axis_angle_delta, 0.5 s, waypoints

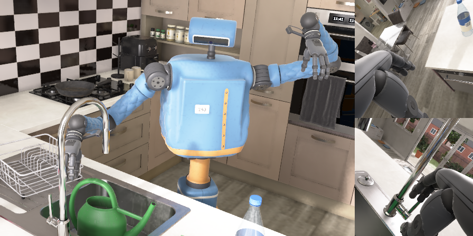R 400 -617 181, 36 -1 -93, 88 -34 34, 49, tips 16 15 123, 26 78 125, 6 83 125, -15 78 121. L 338 323 565, 0 0 -100, -100 0 0, 96, tips 17 13 122, 29 -106 123, 6 -107 125, -18 -107 121. Camera 1851 -603 935, -91 23 -34, 22 97 7

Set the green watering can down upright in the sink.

right position: -7.3 6.8 -0.8; rotation: 0.96 -0.02 -0.27 33.2; gripper: 4.7; thumb: 0.0 0.0 0.0; index: 0.0 0.0 0.0; middle: 0.0 -0.4 0.0; ring: 0.0 0.0 0.0
left position: 0.1 -0.1 0.0; rotation: 0.56 0.82 -0.08 0.1
